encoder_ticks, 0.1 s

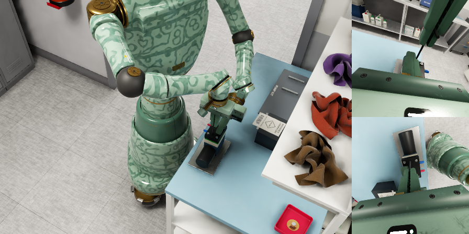R joints 91 18 -102 93 114 -92 -15, 445 -46 198, 0 0 -100, -89 -46 0, 3. L joints 20 22 -44 97 80 -34 144, 456 -27 148, 42 -86 -29, -89 -45 5, 0. Torso joints 432. Base. Camera 1084 -664 1296, -52 36 -77, 56 83 1
3079,2252,886,3103,3348,1001,1881,3,2276,2296,1553,3150,2962,1664,3691,0,432,0,0,2048

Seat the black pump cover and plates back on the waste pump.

3079,2252,886,3103,3348,1001,1881,0,2276,2296,1553,3150,2961,1664,3692,0,432,0,0,2048
